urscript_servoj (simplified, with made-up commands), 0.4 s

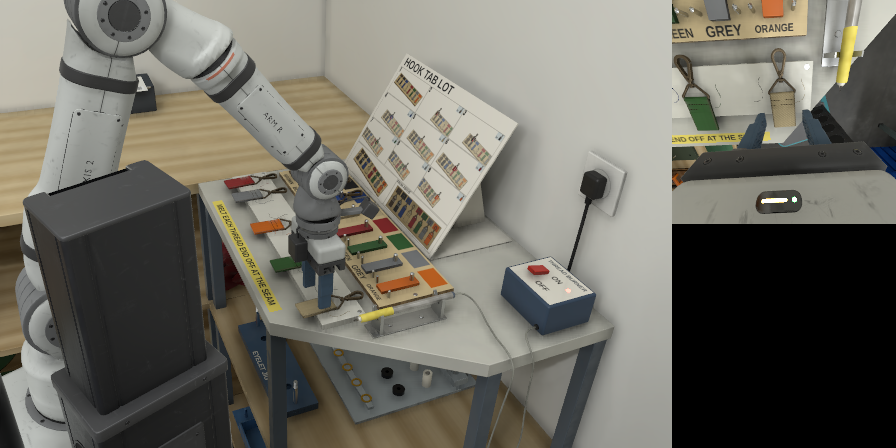R joints 106 12 129 0 39 2, -43 -366 850, 0 0 -100, -95 30 0, 52. Torso joints 386. Base. Camera -694 226 1533, 61 -59 -53, -68 -73 3
servoj([1.8443, 0.2120, 2.2567, 0.0002, 0.6779, 0.0359])
rq_move(135)
set_torso([0.386])
set_base([0.000, 0.000, 0.0000])

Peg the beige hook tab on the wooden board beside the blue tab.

servoj([1.8437, 0.2625, 2.2768, 0.0004, 0.6083, 0.0365])
set_base([0.000, 0.000, 0.0003])
